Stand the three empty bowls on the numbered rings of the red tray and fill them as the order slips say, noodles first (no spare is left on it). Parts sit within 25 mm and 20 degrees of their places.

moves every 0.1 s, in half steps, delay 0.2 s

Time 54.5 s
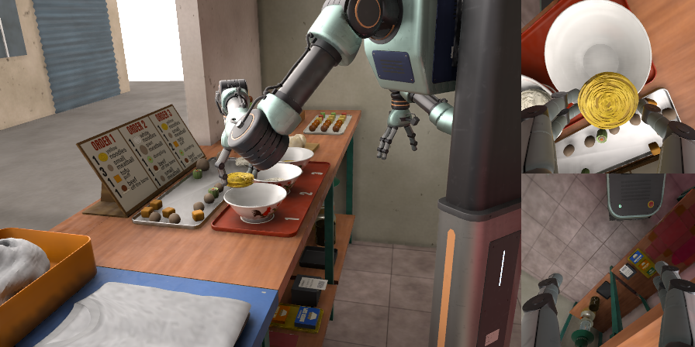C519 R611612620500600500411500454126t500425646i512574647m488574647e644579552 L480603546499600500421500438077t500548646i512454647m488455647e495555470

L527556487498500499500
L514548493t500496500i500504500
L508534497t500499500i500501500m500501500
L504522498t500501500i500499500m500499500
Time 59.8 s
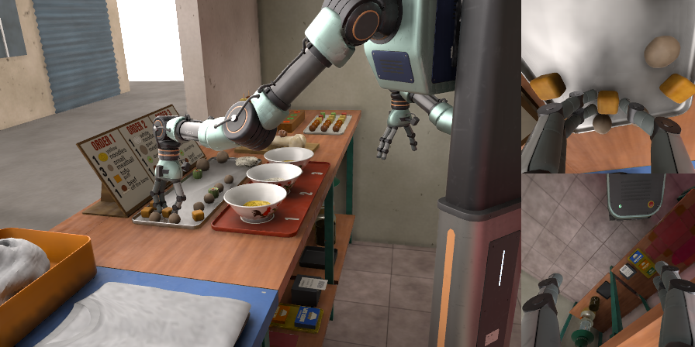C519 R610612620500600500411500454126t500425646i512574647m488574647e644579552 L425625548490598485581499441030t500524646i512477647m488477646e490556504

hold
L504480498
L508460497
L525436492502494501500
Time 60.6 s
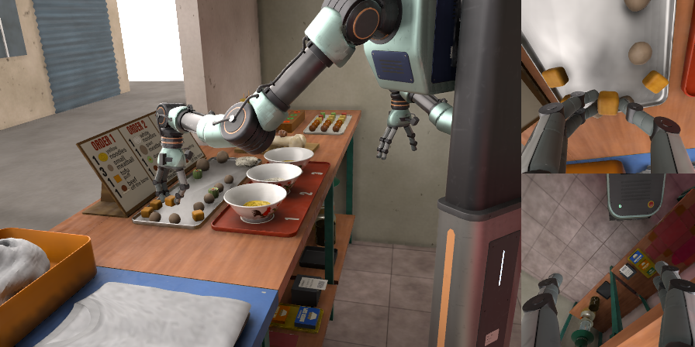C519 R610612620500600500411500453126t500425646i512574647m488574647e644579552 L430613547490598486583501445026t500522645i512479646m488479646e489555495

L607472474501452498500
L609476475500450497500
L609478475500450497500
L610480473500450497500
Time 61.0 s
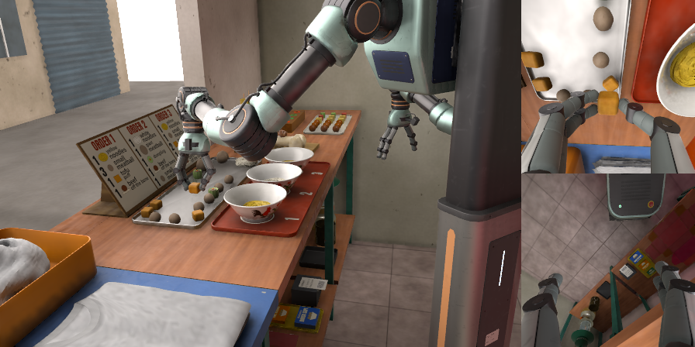C519 R611612620500600500411500454126t500425646i512574647m488574647e644579552 L450604542494599485596501473026t500522645i512479646m488479646e490554480

L610486473500450497500
L603500475498452499500
L596516477497456497500
L579536481497468497500
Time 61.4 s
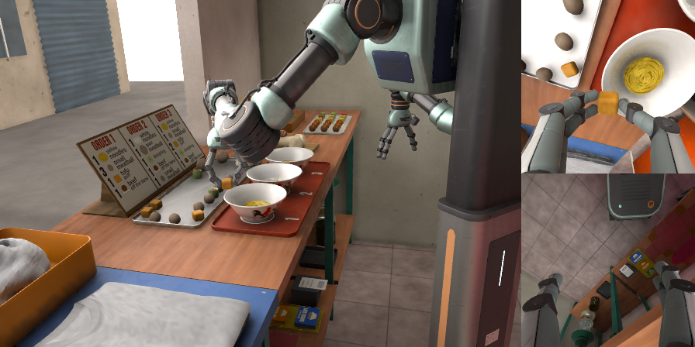C519 R611612620500600500411500454126t500425646i512574647m488574647e644579552 L473601537501599484600501508026t500522645i512479646m488479646e491551469

L556548487498482499500
L535554493
L517548496t500497500
L508536497t500499500i500501500m500501500
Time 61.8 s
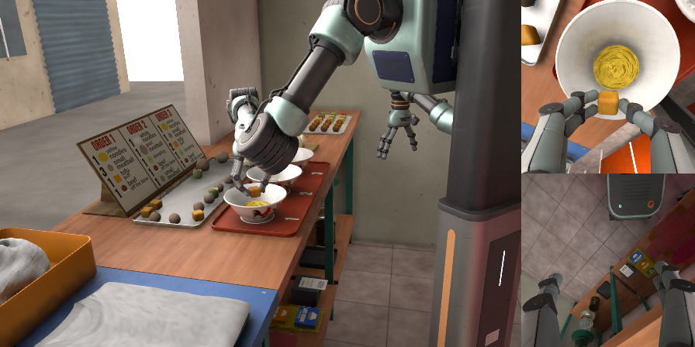C519 R611612620500600500411500454126t500425646i512574647m488574647e644579552 L489607533505598483595500531026t500522645i512479646m488479646e501557465

L504522498t500501500i500499500m500499500
L502510501t500502500i500498500m500498500
L500502500t500503500i500497500m500497500
Li500497500m500497500
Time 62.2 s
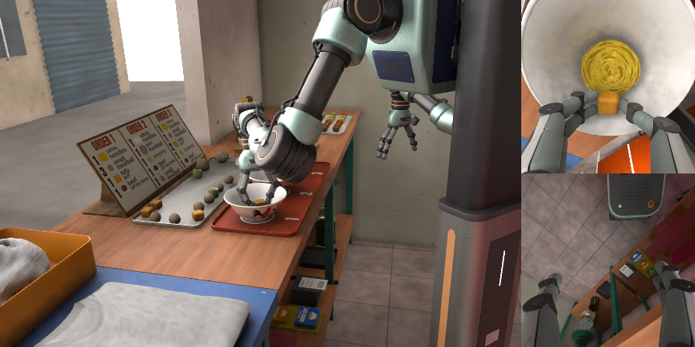C519 R611612620500600500411500454126t500425646i512574647m488574647e644579552 L492616532506598483595500532027t500523645i512478647m488479646e508563465

Li500497500
Lt500501500m500498500
Lt500501500
L501494498
L500484500
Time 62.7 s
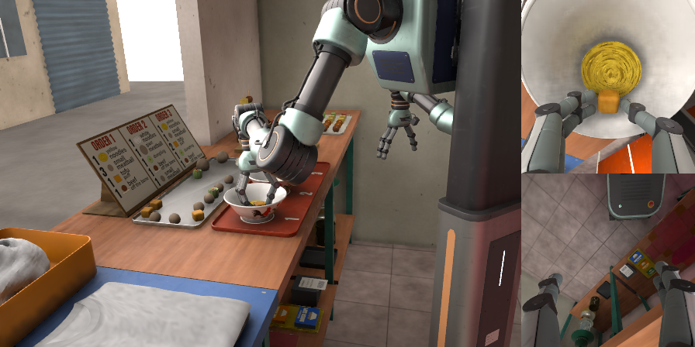C519 R611612620500600500411500454126t500425646i512574647m488574647e644579552 L491616532506598483595500532034t500526645i512474647m488475647e508563465

L496470502
L478452510500504500500
L459442520500510500500t500503500i500497500m500497500
L440454530502528501500
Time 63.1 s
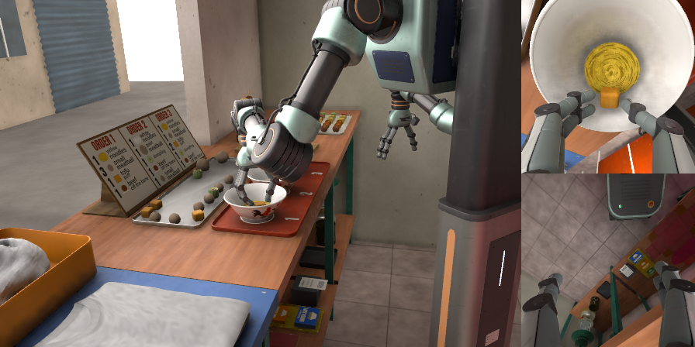C519 R611612620500600500411500454126t500425646i512574647m488574647e644579552 L490612533506598483595500532035t500527645i512474647m488474647e506561465

L427472535503544500500t500503500
L421486537503552500500
L419496539502554501500
L421504540502554501500
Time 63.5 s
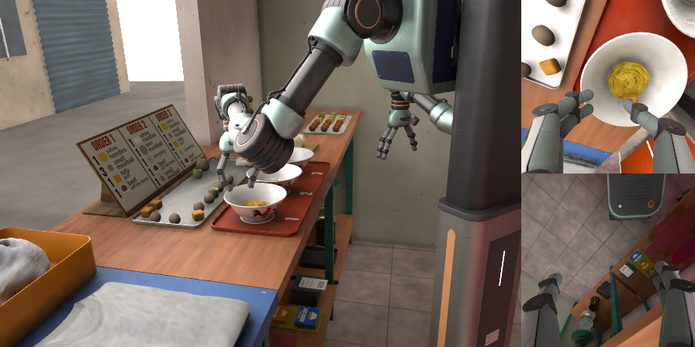C519 R610612620500600500411500454126t500425646i512574647m488574647e644579552 L476604540502599484600499509041t500530645i512471647m488472647e497558472

L422506538500554503500
L423512537500554503500
L430520535499550502500
L445528527497540503500
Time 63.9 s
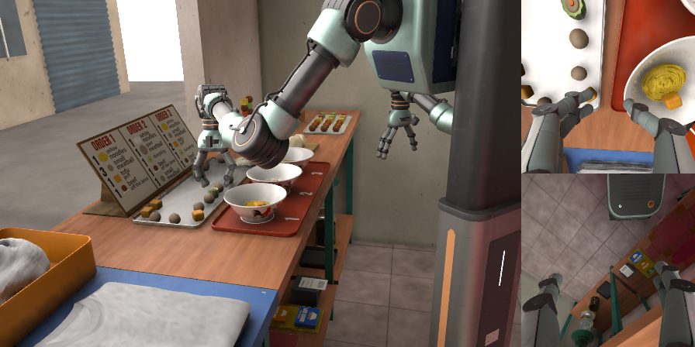C519 R611612620500600500411500453126t500425646i512574647m488574647e644579552 L458605548495599485595500469042t500530645i512471647m488471647e495560485

L462532520499528504500
L478530510500516503500
L492524503
L500510500
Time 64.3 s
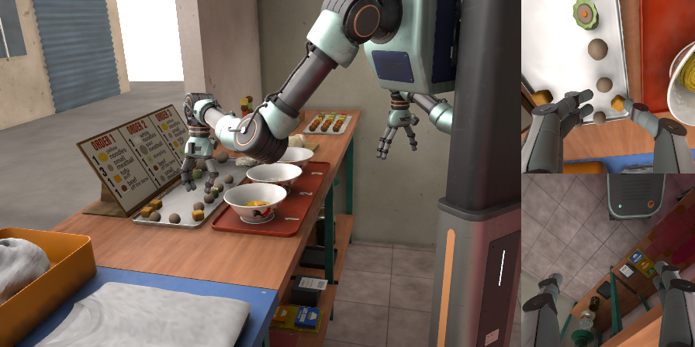C519 R610612620500600500411500453126t500425646i512574647m488574647e644579552 L447612554491598485584500446042t500530645i512471647m488471647e496562496

hold
hold
L503512500
L503528500500502500500
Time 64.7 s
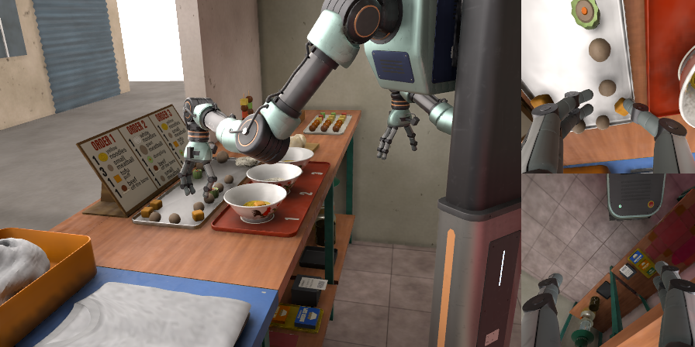C519 R611612620500600500411500454126t500425646i512574647m488574647e644579552 L446614554490598485583500445042t500530645i512471647m488471647e497562497

L503538500
L501540498t500496500i500505500m500504500
L501532498t500488500i500512500m500512500
L503520500t500488500
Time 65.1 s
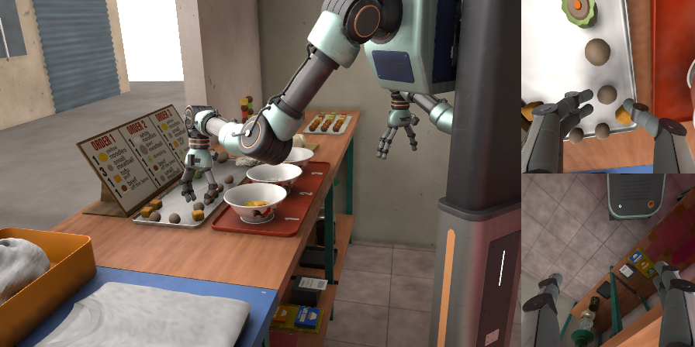C519 R611612620500600500411500454126t500425646i512574647m488574647e644579552 L446621554490598485583500444042t500530645i512471647m488471647e498563498

L503508500t500497499i500503499m500503499
Lt500496498i500504498m500503498
L501500498t500495498m500503499
Lm500504500
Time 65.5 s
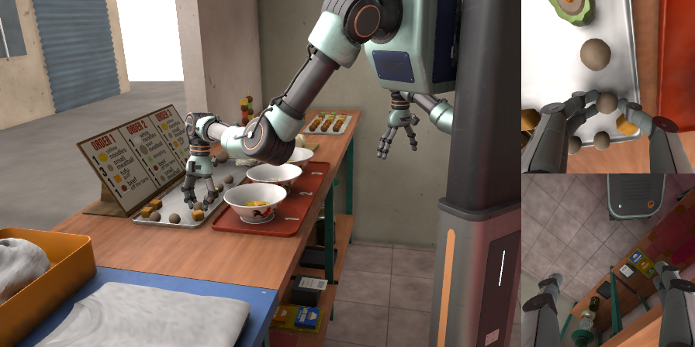C519 R611612620500600500411500453126t500425646i512574647m488574647e644579552 L447625554490598485583500444025t500522645i512480647m488480646e500564499

Lt500495499
hold
Li500504500m500503499
hold
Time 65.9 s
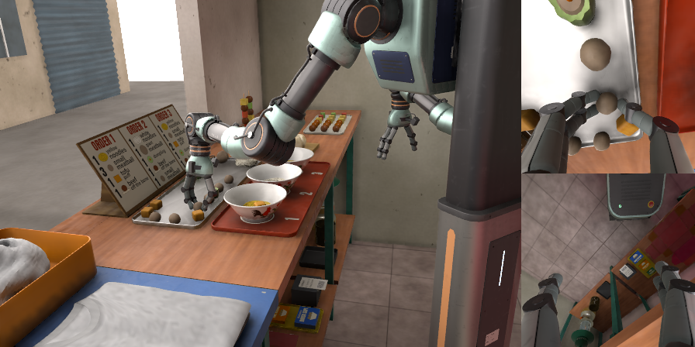C519 R611612620500600500411500453126t500425646i512574647m488574647e644579552 L447625554490598485583500444023t500520645i512480646m488481647e500564499

hold
hold
L504482498
L505464497
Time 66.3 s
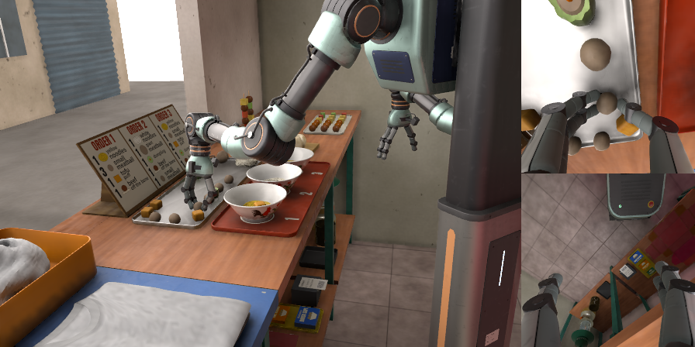C519 R611612620500600500411500454126t500425646i512574647m488574647e644579552 L447625554490598485583500444022t500520645i512481647m488481646e500564499

L515440492502506501500
L530422484500514500500
L553422472501528498500
L571432463501538498500
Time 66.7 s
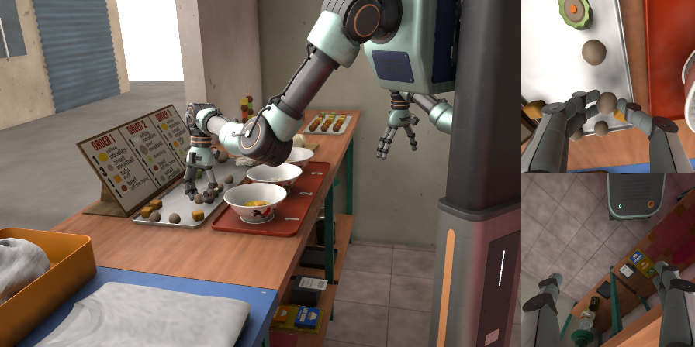C519 R610612620500600500411500453126t500425646i512574647m488574647e644579552 L449616553489598486581501441022t500520645i512481647m488481646e498563496

L586448455500544500500
L593464453498546499500
L593488453498544499500
L588510457498542499500
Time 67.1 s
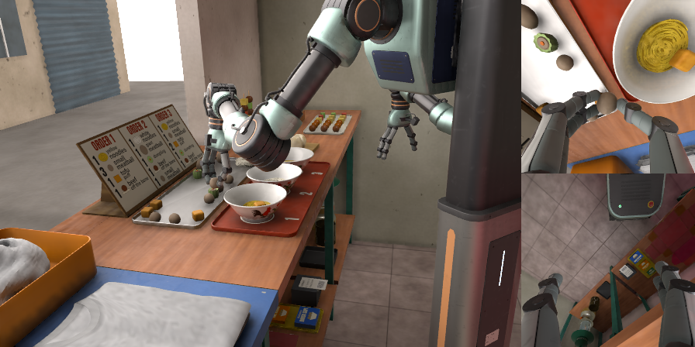C519 R611612620500600500411500454126t500425646i512574647m488574647e644579552 L464603545486598490561501421022t500520645i512481647m488481646e496559479

L568532467498530499500
L546548477498518499500
L527552487
L514546493
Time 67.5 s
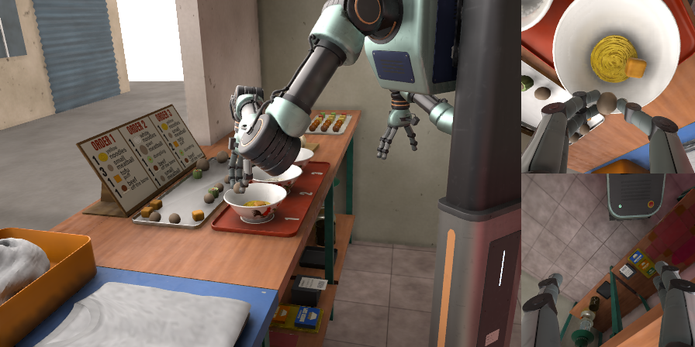C519 R611612620500600500411500454126t500425646i512574647m488574647e644579552 L480606537484598493539500408021t500520645i512481647m488481646e500557464

L505532497
L504522498502502501500t500497499
Lt500499500i500501500m500501500
L501500498500500500500t500501500i500499500m500499500
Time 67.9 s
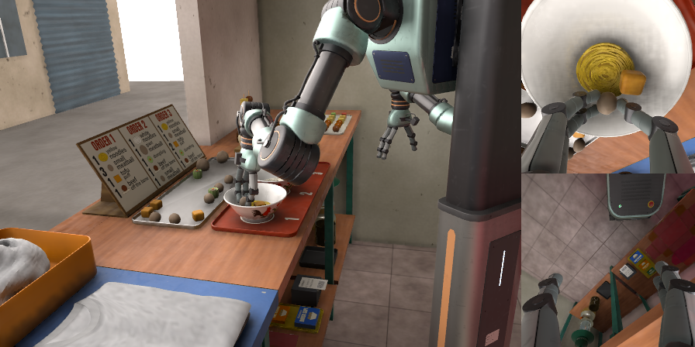C519 R611612620500600500411500454126t500425646i512574647m488574647e644579553 L482616536484598493537500407021t500520645i512481647m488481646e509562463

Lt500502500i500498500m500498500
Lt500503500i500496500m500496500
Lt500504500i500495500m500495500
Li500495500
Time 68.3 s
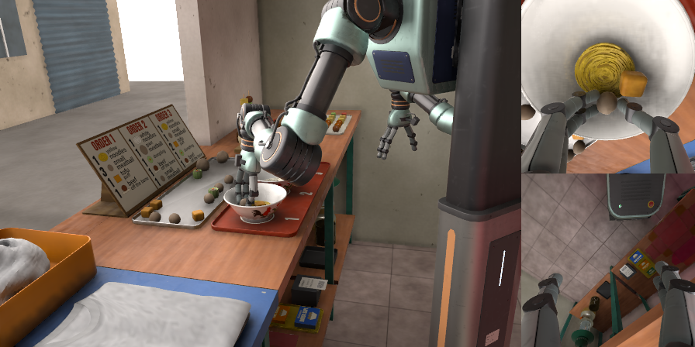C519 R611612620500600500411500453126t500425646i512574647m488574647e644579552 L482616536484598494537500407025t500522645i512480647m488480646e510562463

Lt500503500
hold
Lm500499500
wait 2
L501482498
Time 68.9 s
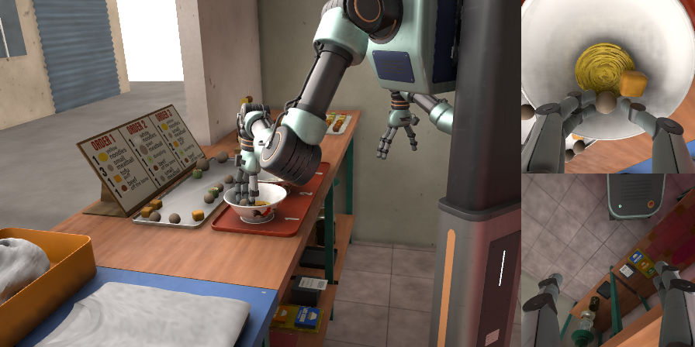C519 R611612620500600500411500453126t500425646i512574647m488574647e644579552 L482616536484598494537500407034t500526645i512474647m488475646e510562463

L496462499500502500500t500504500i500497500m500496500
L474444499498514499500
L454438498497528495500
L444450497495548493500
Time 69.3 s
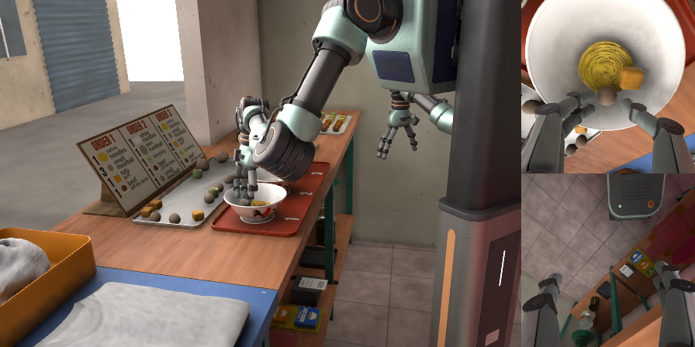C519 R611612620500600500411500454126t500425646i512574647m488574647e644579552 L481611536484598494535500406038t500528645i512473647m488473647e507560462

L442468497494564492500
L446484498492570491500
L448490500492570491500
L449496498494570492500
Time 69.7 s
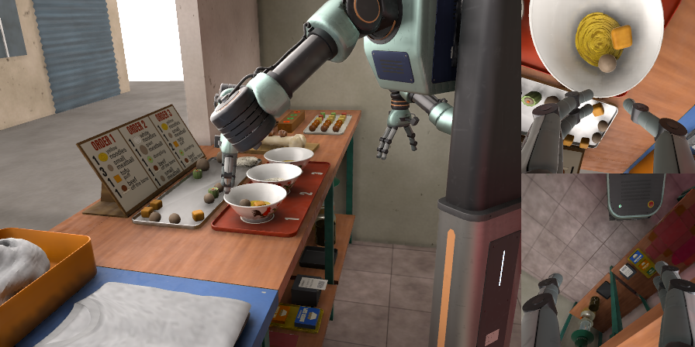C519 R610612620500600500411500453126t500425646i512574647m488574647e644579552 L469603536487599495497495400042t500530645i512471647m488471647e488542460

L446500496497572492500
L446502496497572492500
L447502497495570493500
L450502499497568495500
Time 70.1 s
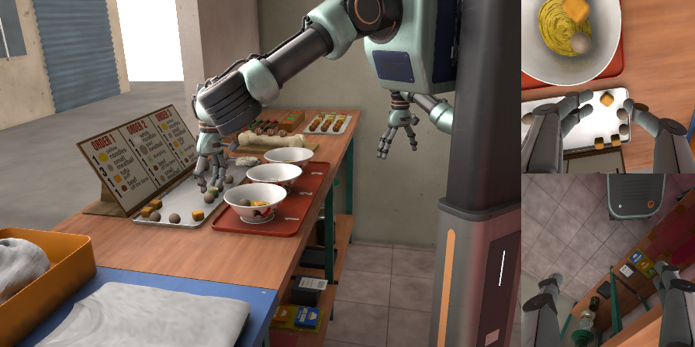C519 R611612620500600500411500454126t500425646i512574647m488574647e644579552 L457602536491600497448493415042t500530645i512471647m488471647e483534461

L450504499500570494500
L450506497500570494500
L450510497498570496500
L452514498498568496500
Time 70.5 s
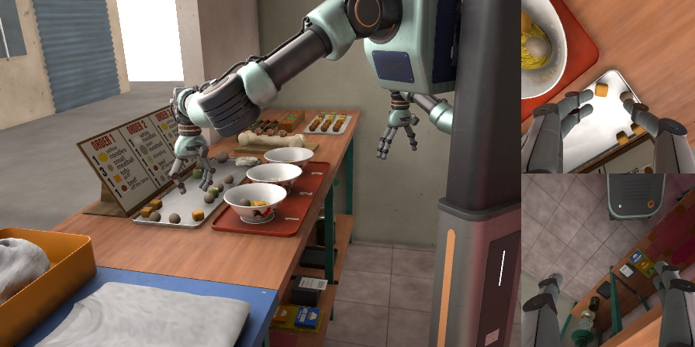C519 R610612620500600500411500454126t500425646i512574647m488574647e644579552 L445604536496600499412495452042t500530645i512471647m488471647e482536464

L456518499500566494500
L462524499501558496500
L470530498501546498500
L481530497500530500500
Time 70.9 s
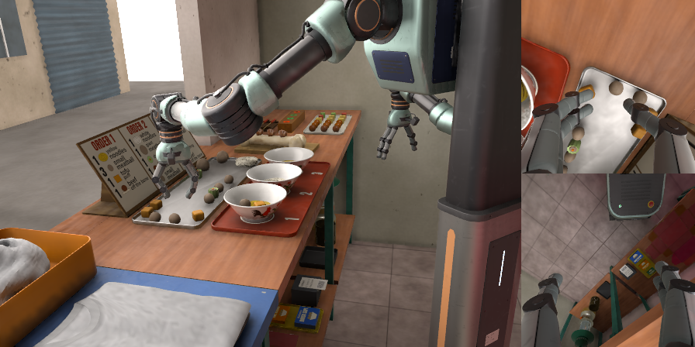C519 R610612620500600500411500453126t500425646i512574647m488574647e644579552 L435608536500600499400500498042t500530645i512471647m488471647e482542471

L491526498502514501500
L498514499
hold
L503498500
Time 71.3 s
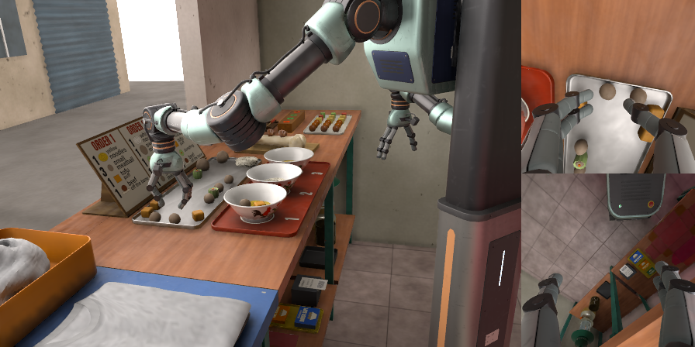C519 R610612620500600500411500453126t500425646i512574647m488574647e644579552 L431614535501600500401501517042t500530645i512471647m488471647e484546476

hold
L503500500
L503510500500502500500
L503524500
L504534498499500502500
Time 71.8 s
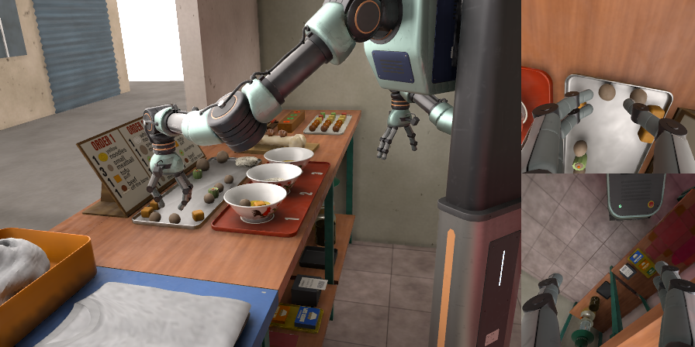C519 R611612620500600500411500454126t500425646i512574647m488574647e644579552 L431615535500600500401500517042t500530645i512471647m488471647e484547477

L504540498t500496500i500505500m500504500
L504532498t500489500i500512500m500512500
L503520500t500489500m500512500
Lt500498500i500503499m500502500
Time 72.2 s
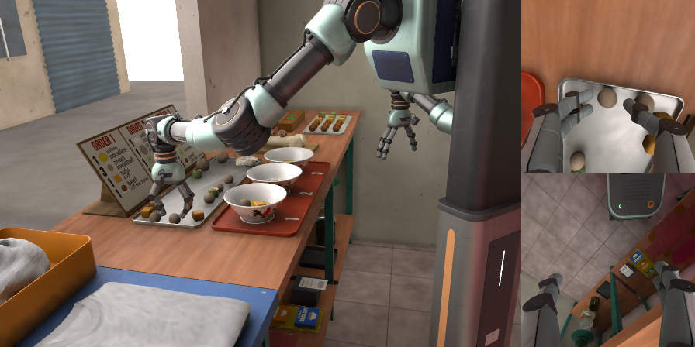C519 R610612620500600500411500453126t500425646i512574647m488574647e644579552 L431622535500600500401500517040t500529645i512472647m488472647e487551480

L503500500t500496498i500504498m500503498
hold
Lt500495499i500504499m500504499
Li500503500
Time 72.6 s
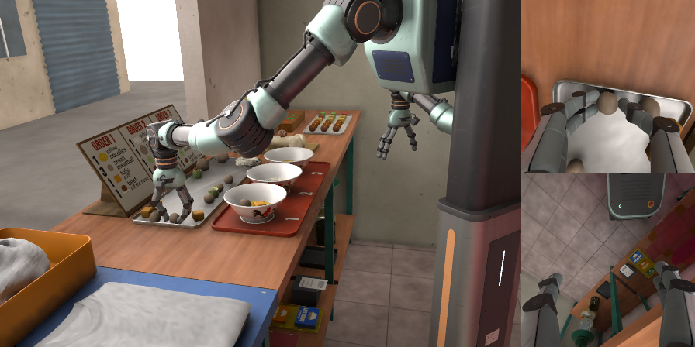C519 R611612620500600500411500454126t500425646i512574647m488574647e644579552 L431625535500600500401500517025t500522645i512481646m488479646e487552481

Lt500498500i500502500m500503500
hold
hold
L504484498t500497499
